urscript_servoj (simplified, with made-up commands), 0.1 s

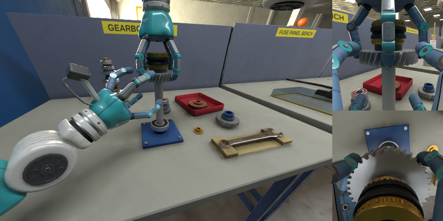R joints 85 50 -66 102 -85 95 44, 454 -163 210, 0 1 -100, -90 -43 -1, 92, tips 0 -52 124, 54 0 123, 0 53 123, -51 0 123. L joints 33 16 -57 96 -137 -10 -54, 432 -114 180, 40 -87 30, -74 -11 67, 93, tips 0 53 123, 53 0 123, 0 -53 123, -53 0 123. Torso joints 438. Base. Camera 159 -41 259, 79 -40 -46, -45 -89 0
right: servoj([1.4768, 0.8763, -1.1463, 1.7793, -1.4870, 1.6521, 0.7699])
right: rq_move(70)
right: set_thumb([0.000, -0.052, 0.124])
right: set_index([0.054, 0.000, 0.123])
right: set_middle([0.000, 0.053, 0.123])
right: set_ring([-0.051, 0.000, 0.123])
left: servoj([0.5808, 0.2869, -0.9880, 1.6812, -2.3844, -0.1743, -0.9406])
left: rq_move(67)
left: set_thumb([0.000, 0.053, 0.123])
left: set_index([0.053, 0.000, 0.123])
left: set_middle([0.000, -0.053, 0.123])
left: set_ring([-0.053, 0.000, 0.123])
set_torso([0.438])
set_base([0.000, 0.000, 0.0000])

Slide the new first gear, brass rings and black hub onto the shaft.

right: servoj([1.4523, 0.8717, -1.1588, 1.7917, -1.5121, 1.6322, 0.7767])
right: rq_move(100)
right: set_thumb([0.000, -0.019, 0.117])
right: set_index([-0.001, 0.001, 0.105])
right: set_middle([0.004, 0.000, 0.105])
right: set_ring([0.000, 0.000, 0.106])
left: servoj([0.6206, 0.2275, -0.9950, 1.5983, -2.3932, -0.1886, -0.9314])
left: rq_move(68)
left: set_thumb([0.000, 0.054, 0.123])
